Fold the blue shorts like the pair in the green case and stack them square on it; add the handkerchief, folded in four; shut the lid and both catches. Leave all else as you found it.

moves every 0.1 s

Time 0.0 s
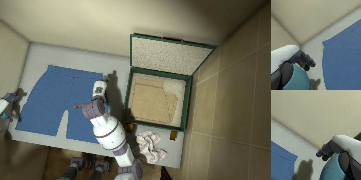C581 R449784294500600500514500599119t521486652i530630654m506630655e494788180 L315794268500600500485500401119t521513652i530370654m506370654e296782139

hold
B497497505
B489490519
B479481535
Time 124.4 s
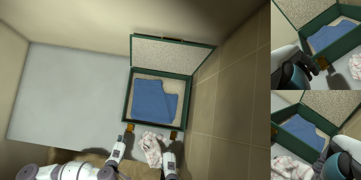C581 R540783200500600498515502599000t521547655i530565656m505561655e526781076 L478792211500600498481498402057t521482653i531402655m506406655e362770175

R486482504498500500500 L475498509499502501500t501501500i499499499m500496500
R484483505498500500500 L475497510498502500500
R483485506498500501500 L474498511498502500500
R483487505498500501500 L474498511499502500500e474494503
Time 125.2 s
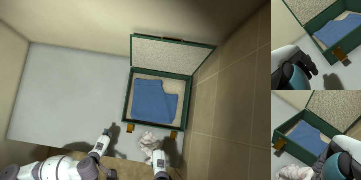C581 R527772203499600493515507599000t521548655i530565656m505561655e531781089 L458790218499600495476495403061t521483653i530401654m506402655e340767175

R476492504499499501500 L474499510501502498500e475502491
R475493505499499501500 L475499510e476502489
R475495505499499501500 L476499509500502499500e476499492
R474494505499499500500 L477497510501502499500e475495495
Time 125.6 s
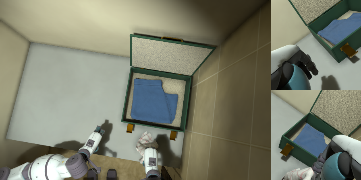C581 R515769205499600492513508599000t521548655i530565656m505561655e531781096 L446789223501600497472497404061t521483653i530401654m506402655e330767171

R474496505499498500500 L477501509501502499500e475496494
R474496505e505497514 L478500509501502498500e476495494
R474496505499499501500e513491512 L479498509e477494494
R474498504e511492513 L479499508500501499500e478494494
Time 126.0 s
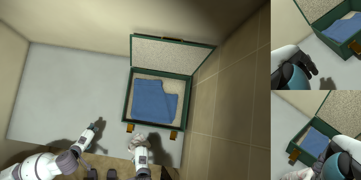C581 R504767207499600490511510599000t521548655i530565656m505561655e533780102 L436789227503600498470499405061t521483653i530401654m506402655e319764169

R475498505e510493514 L481500508501501499500e479494494
R478500504500499501500e510493511 L484501506500501499500
R485499503e510493508 L488499505500501499500
R492500501e505496504 L494499503
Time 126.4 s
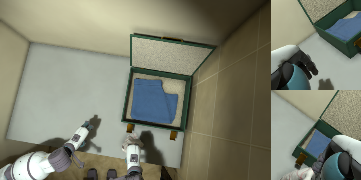C581 R495767208499599490510510599000t521548655i530565656m505561655e537777107 L429789230505600498468500405061t521483653i530401654m506402655e312762167

Re501498502
L501499500
hold
hold
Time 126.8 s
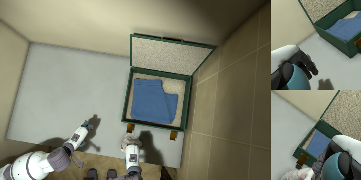C581 R494767208498599490510510599000t521548655i530565656m505561655e537777107 L429789230505600498468500405061t521483653i530401654m506402655e312762167

hold
hold
L500501501
hold
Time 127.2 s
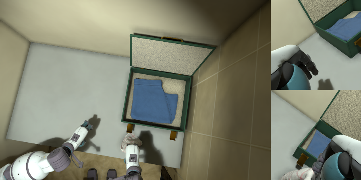C581 R494767208498600490510510599000t521548655i530565656m505561655e537777107 L429789230505600498468500405061t521483653i530401654m506402655e312762167

hold
hold
hold
Le503505494
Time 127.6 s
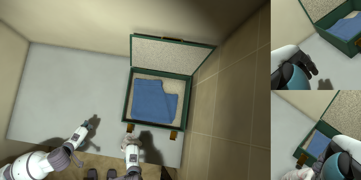C581 R494767208498600490510510599000t521548655i530565656m505561655e537777107 L429789230505600498468500405061t521483653i530401654m506402655e312762167

Le510517485
Le517526478
R500501500499500499500 Le520529475
Le522527475
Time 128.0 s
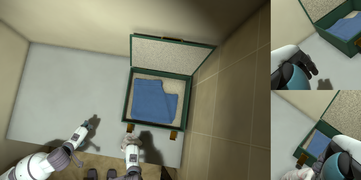C581 R494767208499599490510510599000t521548655i530565656m505561655e537777107 L429789230505600498468499405061t522483653i530401654m506402655e318771159

R500499500500500500500 L500500500e524526475
Le526526474
R500500500 Le528525474
Le535527470
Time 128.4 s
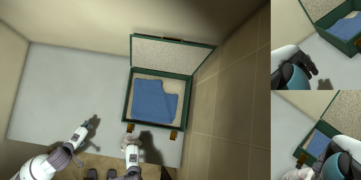C581 R494767208499599490510510599000t521548655i530565656m505561655e537776107 L429789230505600498468500405061t522483653i530401654m506402655e325779152

L500501500e548535460
Le542527466
L500499500e522511483
Le509504493
